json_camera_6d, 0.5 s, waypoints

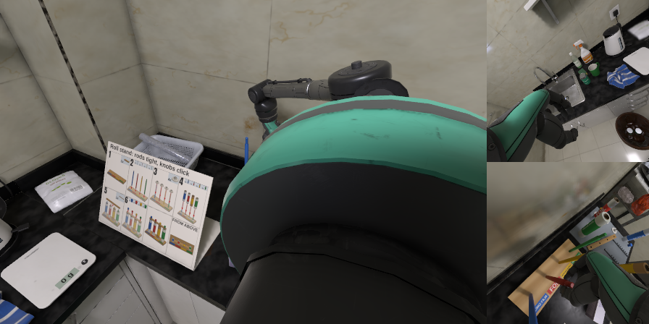R 88 -36 828, -33 68 66, 91 43 1, 4, tips 14 34 124, 16 60 125, 7 45 63, -10 42 56, -22 41 51. L -480 310 16, 0 79 61, 95 20 -26, 30, tips 15 -24 125, 24 -69 126, 6 -69 126, -10 -41 66, -21 -39 59. Base. Head -63 38. Camera 1508, 0 -79 -62
{"right": {"position": [0.088, -0.036, 0.828], "rotation": [0.273, -0.602, 0.750, 0.905, 0.425, 0.012], "gripper": 0.004, "thumb": [0.014, 0.034, 0.124], "index": [0.016, 0.060, 0.125], "middle": [0.007, 0.045, 0.063], "ring": [-0.010, 0.042, 0.056], "little": [-0.022, 0.041, 0.051]}, "left": {"position": [-0.480, 0.310, 0.016], "rotation": [0.324, -0.582, 0.746, 0.946, 0.196, -0.258], "gripper": 0.030, "thumb": [0.015, -0.024, 0.125], "index": [0.024, -0.069, 0.126], "middle": [0.006, -0.069, 0.126], "ring": [-0.010, -0.041, 0.066], "little": [-0.021, -0.039, 0.059]}, "base": [0.000, 0.000, 0.000], "head": [-1.101, 0.667]}

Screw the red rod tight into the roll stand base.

{"right": {"position": [0.087, -0.036, 0.828], "rotation": [0.571, -0.514, 0.640, 0.773, 0.599, -0.209], "gripper": 0.000, "thumb": [0.017, 0.044, 0.120], "index": [0.018, 0.049, 0.121], "middle": [0.007, 0.045, 0.063], "ring": [-0.010, 0.043, 0.056], "little": [-0.021, 0.041, 0.051]}, "left": {"position": [-0.480, 0.310, 0.016], "rotation": [0.324, -0.582, 0.746, 0.946, 0.196, -0.258], "gripper": 0.030, "thumb": [0.015, -0.024, 0.125], "index": [0.024, -0.069, 0.126], "middle": [0.006, -0.069, 0.126], "ring": [-0.010, -0.041, 0.067], "little": [-0.022, -0.039, 0.059]}, "base": [0.000, 0.000, 0.000], "head": [-1.100, 0.667]}
